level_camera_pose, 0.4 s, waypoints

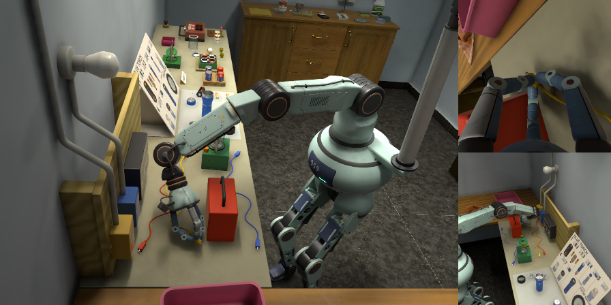R -16 834 725, 40 71 -58, -40 70 59, 6, tips 0 -8 142, 11 4 143, -13 4 144. Base. Camera 874, 6 59 81, 100 -10 0
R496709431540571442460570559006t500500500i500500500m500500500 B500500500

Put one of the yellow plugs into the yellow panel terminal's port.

R496707431539571441462571560000t500505498i482494490m520496489
